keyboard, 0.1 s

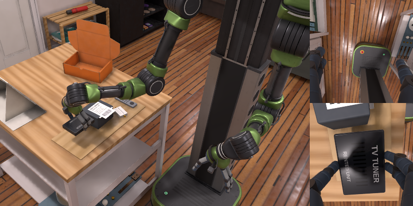R -289 939 1000, 12 98 17, 81 1 -58, 80, tips 0 -49 145, 12 48 147, -12 48 146. L 276 934 713, -3 100 -4, -81 0 58, 126, tips 0 75 145, 12 -74 147, -12 -74 147. Base. Camera 1051, 4 63 78, 100 -6 0

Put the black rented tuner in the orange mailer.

R> a4 w1 k2 e3 j1 x15
